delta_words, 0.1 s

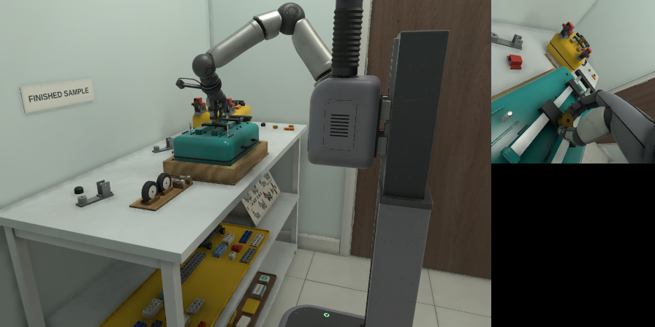R -103 228 1175, 0 100 -1, 32 1 95, 18, tips 13 22 104, 20 53 106, 5 52 105, -9 36 47. Base. Camera 1153, 0 31 95, 100 1 0

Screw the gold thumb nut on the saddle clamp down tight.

R left 1 near 2 cw 29 open 1t500498500i500502500m500501499r500500501 B500500500
